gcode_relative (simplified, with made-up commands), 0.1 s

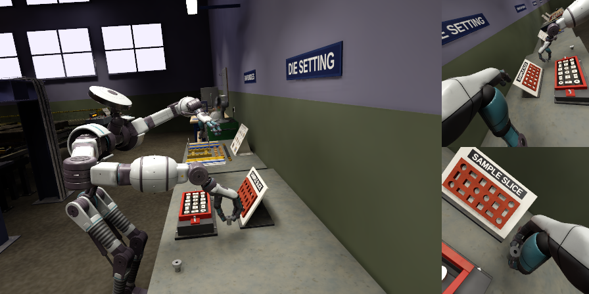R 850 -434 941, 1 0 -100, 93 36 1, 23, tips 21 37 153, 34 82 155, 9 79 154. L 656 149 1187, 15 -13 -98, -75 63 -19, 119, tips 21 37 138, 30 -152 138, 5 -152 139. Base. Camera 1044 -1515 1497, -18 96 -22, 98 17 -8

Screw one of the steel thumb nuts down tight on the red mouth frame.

T1 G91 G1 X-11.7 Y16.9 Z7.8 A0.0 B0.0 C4.0 S8.2
